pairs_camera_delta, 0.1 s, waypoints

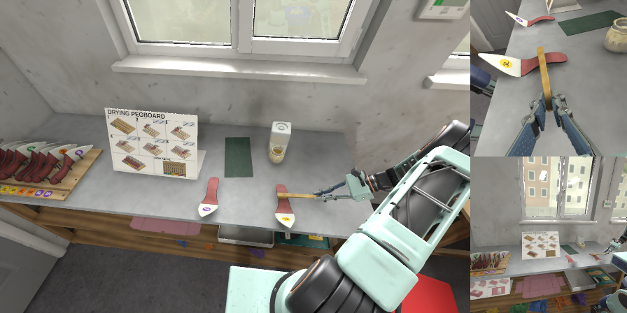R 353 168 810, -77 35 53, 4 -81 59, 13. Base. Head 6 49. Camera 761, 0 -66 -75

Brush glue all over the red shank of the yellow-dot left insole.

position x=+34 y=+2 z=-1 rotation rx=+0.0 ry=+0.0 rz=+0.1 grip=-4 | base forward=+0 left=+0 turn_left=+0.0 | head pan=-0.2 tilt=-0.1
